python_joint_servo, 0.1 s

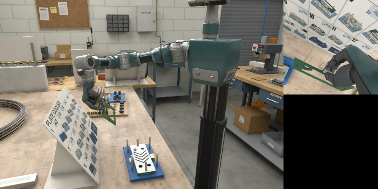R joints 63 61 -56 85 87 -98 64, 507 -304 176, -48 54 -69, 54 -43 -72, 0, tips 15 39 124, 23 53 125, 7 53 125, -10 42 56, -22 41 51. Torso joints 813. Base. Camera 1009 478 545, -67 -67 -32, -71 71 0
arm.servo_j([1.104, 1.069, -0.979, 1.488, 1.513, -1.716, 1.117])
arm.gripper.move(0.000)
arm.move_thumb(0.015, 0.039, 0.124)
arm.move_index(0.023, 0.053, 0.125)
arm.move_middle(0.007, 0.053, 0.125)
arm.move_ring(-0.010, 0.042, 0.056)
arm.move_little(-0.022, 0.041, 0.051)
torso.move(0.813)
base.move(0.000, 0.000, 0.000)

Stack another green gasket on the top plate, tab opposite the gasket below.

arm.servo_j([1.127, 0.931, -1.018, 1.385, 1.562, -1.745, 1.158])
arm.move_thumb(0.017, 0.055, 0.118)
arm.move_index(0.022, 0.044, 0.121)
arm.move_middle(0.005, 0.046, 0.121)
arm.move_ring(-0.011, 0.043, 0.056)
arm.move_little(-0.021, 0.041, 0.051)
